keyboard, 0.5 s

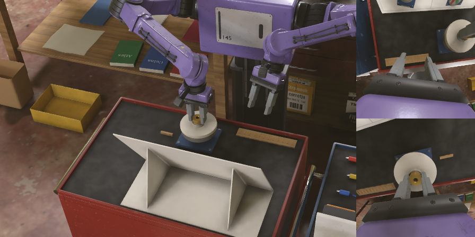R -43 1306 1383, 0 100 -1, -91 0 41, 31. L 154 1270 1375, -29 88 -37, -78 0 62, 50. Base. Camera 1403, -6 69 73, 100 8 0

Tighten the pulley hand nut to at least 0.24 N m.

R> d1 e59 x3
